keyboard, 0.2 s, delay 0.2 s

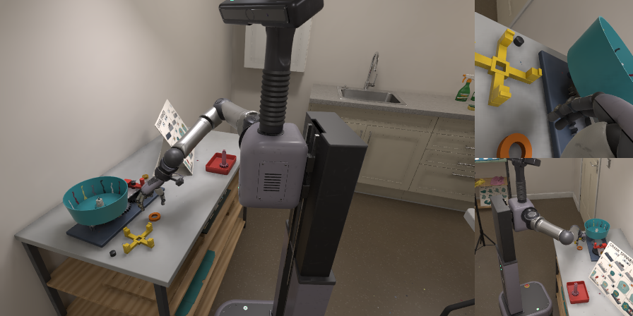R -297 626 776, 0 100 0, -91 0 -42, 60, tips 12 3 104, 20 75 105, 5 76 105, -8 34 55. Base. Camera 688, 2 47 88, 100 -3 0

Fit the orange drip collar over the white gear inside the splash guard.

> d1 f21 s1
